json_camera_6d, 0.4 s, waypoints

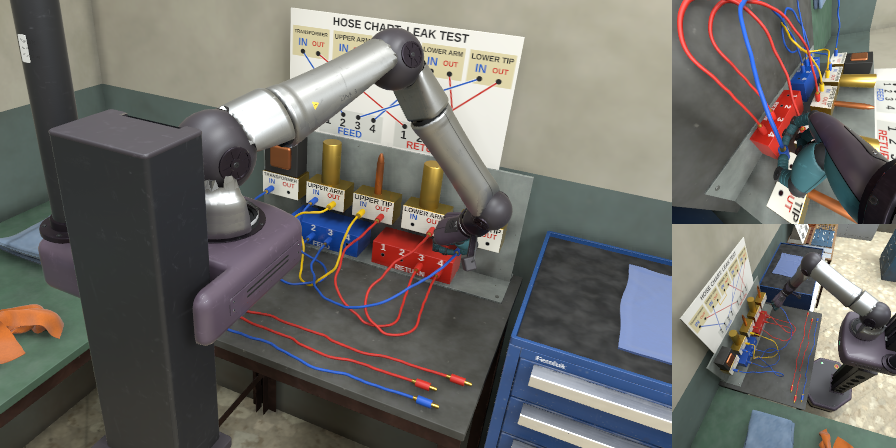R 279 64 1331, 41 44 80, -85 -12 51, 3, tips 17 33 106, 22 58 109, 6 45 62, -10 44 55, -22 42 50. Base. Camera 802, 5 -88 -47
{"arm": {"position": [0.279, 0.064, 1.331], "rotation": [-0.324, 0.889, -0.324, -0.852, -0.125, 0.509], "gripper": 0.003, "thumb": [0.017, 0.033, 0.106], "index": [0.022, 0.058, 0.109], "middle": [0.006, 0.045, 0.062], "ring": [-0.010, 0.044, 0.055], "little": [-0.022, 0.042, 0.050]}, "base": [0.000, 0.000, 0.000]}

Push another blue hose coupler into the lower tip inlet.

{"arm": {"position": [0.291, 0.056, 1.375], "rotation": [-0.246, 0.898, -0.365, -0.903, -0.076, 0.423], "gripper": 0.000, "thumb": [0.018, 0.043, 0.102], "index": [0.021, 0.048, 0.103], "middle": [0.007, 0.044, 0.063], "ring": [-0.010, 0.044, 0.055], "little": [-0.021, 0.041, 0.051]}, "base": [0.000, 0.000, 0.000]}
